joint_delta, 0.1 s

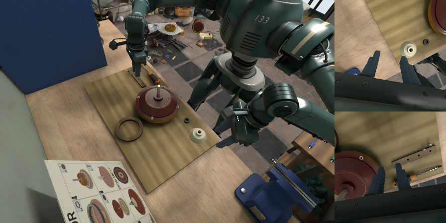R joints 78 39 -74 96 -102 98 64, 496 -177 126, 6 -1 -100, -16 -99 0, 24. L joints 64 66 -49 117 -95 90 7, 444 270 187, 26 -21 -94, -63 -78 0, 44. Torso joints 439. Base. Camera 750 355 667, -38 -43 -82, -82 57 8

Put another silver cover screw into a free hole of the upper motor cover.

R484577513538498499574500 L500500500500500500500500 B500500500
